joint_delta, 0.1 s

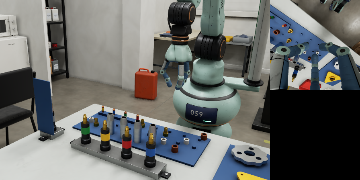R joints 11 -1 126 2 47 -100, 326 -68 180, -1 0 -100, 4 100 -1, 26, tips 0 -24 146, 17 10 145, -17 10 145. Torso joints 277. Base. Camera 1252 136 469, -88 -35 -32, -37 93 2

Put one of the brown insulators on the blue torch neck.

R464525508500460540474t500508497i491495496m509495496 B500500500
